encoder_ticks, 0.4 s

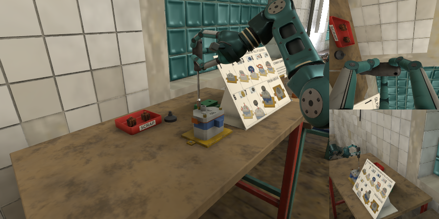R joints 34 18 116 52 -104 0, 583 -112 296, 98 20 -9, 18 -55 82, 31, tips 0 -21 150, 18 11 150, -26 15 150. Torso joints 758. Base. Camera 84 351 346, 79 -51 -34, -56 -82 -8
2434,2250,3366,2643,870,2045,31,0,-21,150,18,11,150,-26,15,150,758,0,0,2048

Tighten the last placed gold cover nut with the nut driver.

2471,2302,3268,2715,798,1937,16,-2,-9,145,-12,6,133,16,-1,121,758,0,0,2048
